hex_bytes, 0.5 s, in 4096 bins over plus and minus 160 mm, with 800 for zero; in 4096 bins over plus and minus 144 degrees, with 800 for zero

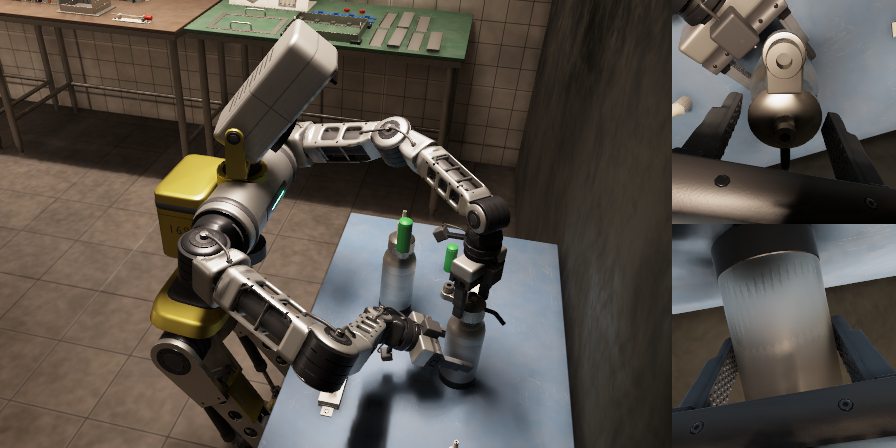R 289 971 936, 90 42 9, -10 0 100, 77. L 291 833 936, 0 100 0, 74 0 67, 70. Base. Camera 1050, 2 57 82, 100 -3 0

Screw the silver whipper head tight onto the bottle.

80080080080080080064480080087C8008007C1D2F800800800
